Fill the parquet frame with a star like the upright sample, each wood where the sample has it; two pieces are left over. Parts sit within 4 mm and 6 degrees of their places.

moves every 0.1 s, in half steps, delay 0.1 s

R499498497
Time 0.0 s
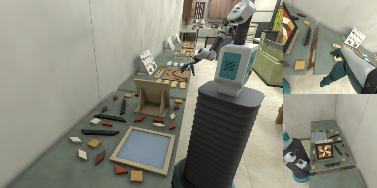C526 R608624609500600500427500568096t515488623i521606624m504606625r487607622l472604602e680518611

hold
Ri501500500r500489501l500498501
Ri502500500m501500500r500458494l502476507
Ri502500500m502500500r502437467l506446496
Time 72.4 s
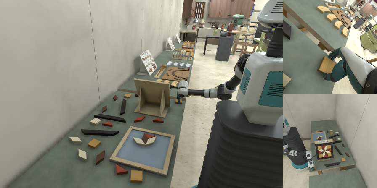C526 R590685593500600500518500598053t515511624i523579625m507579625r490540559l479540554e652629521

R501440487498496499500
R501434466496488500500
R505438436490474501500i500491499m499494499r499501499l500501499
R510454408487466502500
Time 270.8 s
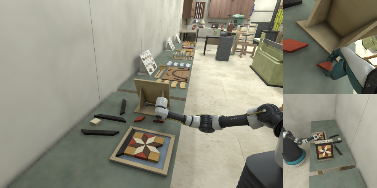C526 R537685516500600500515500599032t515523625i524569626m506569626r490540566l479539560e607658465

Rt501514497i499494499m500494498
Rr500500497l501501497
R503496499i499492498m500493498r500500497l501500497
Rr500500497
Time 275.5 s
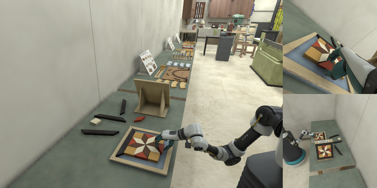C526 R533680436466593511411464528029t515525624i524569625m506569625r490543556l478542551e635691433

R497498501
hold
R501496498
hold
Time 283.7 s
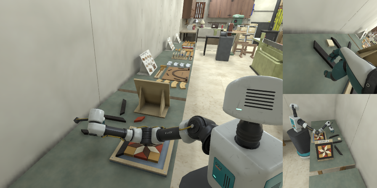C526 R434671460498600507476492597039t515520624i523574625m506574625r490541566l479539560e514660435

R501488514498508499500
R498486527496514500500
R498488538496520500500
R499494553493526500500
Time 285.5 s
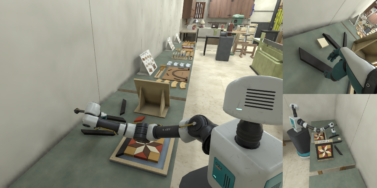C526 R433677477500600500506500600042t515518624i523576625m506575625r490541566l479539560e507652433

R504530498
R503512499
R504502500
hold
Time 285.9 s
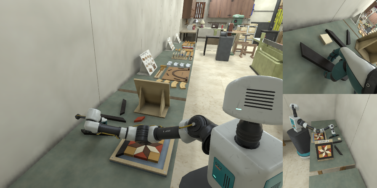C526 R433685477500600500506500600044t515518624i523577625m506576625r490541566l479539560e508655432

hold
hold
Rt500505500i500490500m500490500
hold
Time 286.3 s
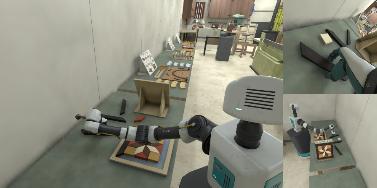C526 R433685477500600500506500600044t515518624i523577625m506576625r490541566l479539560e509655432

Rt500505500i500495500m500495500
Rt501500500i500497500m500501500
Rt501504499m500498499
Rt501510498i500496499m500494498r500500497l501500497
Rt501514497i499494498m500493498
Rr500500497
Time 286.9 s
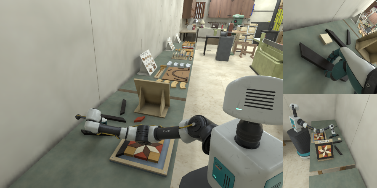C526 R433685477500600500506500600032t515522624i524568626m506569625r490541566l479539559e509655432

Rt501514497i499493498m499493498r500500497l501500497
hold
Rr500500497
Rr500500497l500500498
R504490498
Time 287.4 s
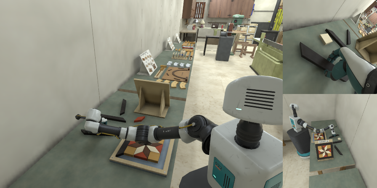C526 R433685477500600500506500600030t515523624i523567625m506567625r490540560l480539555e509655432

R504480498
R503466499t500514497r499501498l500501499
R503454499
R499446490496504502500
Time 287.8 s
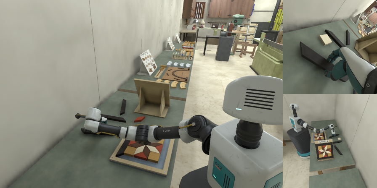C526 R433683477500600500506500600030t515523624i523567625m506567625r490540558l479540553e508655433

R491448476489510503500r500501499l500501499
R487462467485514503500
R486482469486512501500
R493494477490508501500r500502499l500501499
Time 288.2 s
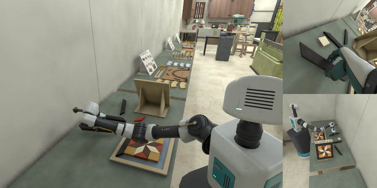C526 R431674474499600494511506599030t514523624i523567625m506567625r490542557l478541551e503650430

R498498487
R503496495497502501500
hold
hold
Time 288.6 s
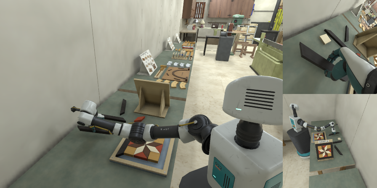C526 R429674470498599489515511598030t514523624i523567625m506567625r490543556l478542551e501648427

hold
B498502499
B491507496
B482514492
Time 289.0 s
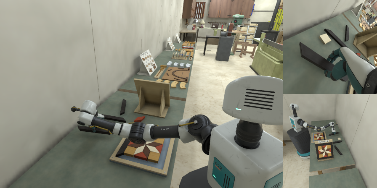C526 R429674470498599489515511598030t514523624i523567625m506567625r490543556l478542551e501647427

B472521488
B463527485
B456533482
B452537480
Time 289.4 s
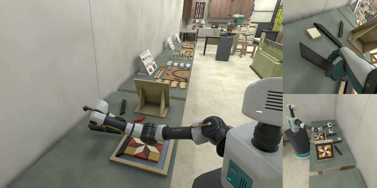C526 R446674472498599489518511598030t514523624i523567625m506567625r490543556l478542551e517648427

B449540478
B448540478
B448540478
B451538479
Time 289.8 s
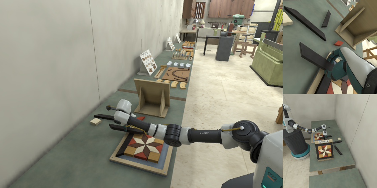C526 R484674473497599489525511596030t514523624i523567625m506567625r490543556l478542551e547648423

B456534481
B462529484
R498498499 B469523487
B478517491
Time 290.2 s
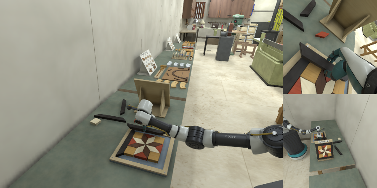C526 R513674472496599489530511595030t514523624i523567625m506567625r490543556l478542551e574647419

B488509495
hold
hold
hold
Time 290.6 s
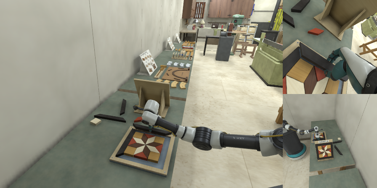C526 R519674472496599489531511594030t514523624i523567625m506567625r490543556l478542551e582647417

hold
hold
hold
hold
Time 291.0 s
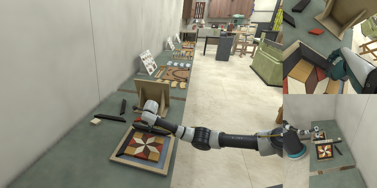C526 R519674472496599489531511594030t514523624i523567625m506567625r490543556l478542551e582647417

hold
hold
hold
hold
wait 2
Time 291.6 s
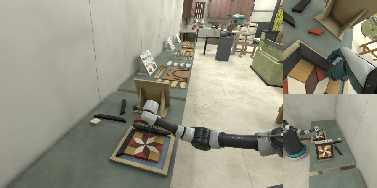C526 R519674472496599489531511594030t514523624i523567625m506567625r490543556l478542551e582647417

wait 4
R505494499
hold
hold
hold
R505506503499500497500
R508516510
